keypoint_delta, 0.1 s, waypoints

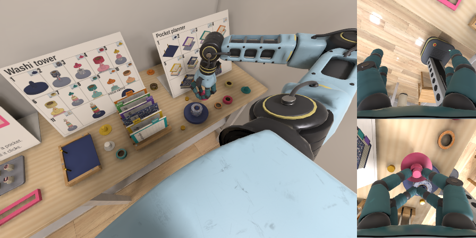R 105 466 413, 0 100 1, 74 1 -67, 14, tips 18 -15 130, 19 16 131, -19 6 127, -19 -5 127. L -470 309 -181, 0 100 -1, 50 1 87, 112, tips 19 66 131, 19 -66 131, -19 -66 131, -19 66 131. Base. Head -40 59. Camera 557, 0 85 52, 100 0 0

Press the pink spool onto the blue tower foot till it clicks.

R468507444510501487488500506t500514494i500477489m500489494r500512493 L501500501499500499499499499 B500500500 E504500
